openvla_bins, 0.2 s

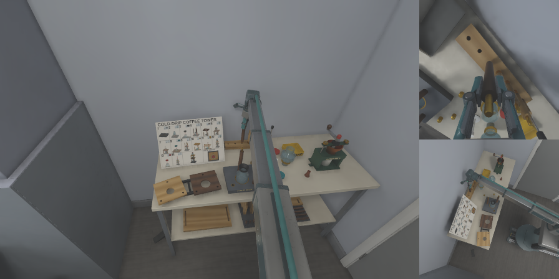R 235 -94 1267, -9 73 68, 55 -53 64, 21. Camera 921, 0 -77 -64

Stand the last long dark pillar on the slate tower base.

121 120 110 128 128 128 28
